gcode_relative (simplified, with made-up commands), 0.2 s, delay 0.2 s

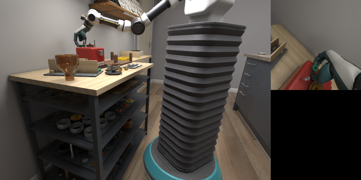R 563 -565 1005, 0 0 -100, 76 -65 0, 27, tips 15 26 124, 23 68 125, 5 68 125, -10 41 59, -22 41 53. Base. Camera 720 560 1025, -46 -83 -32, -88 48 2

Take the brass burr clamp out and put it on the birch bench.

G91 G1 X0.1 Y-0.1 Z15.2 A0.0 B0.0 C0.0 S28.2
M100 (ring) 0.1 0.2 1.0
M100 (little) -0.7 0.1 0.9
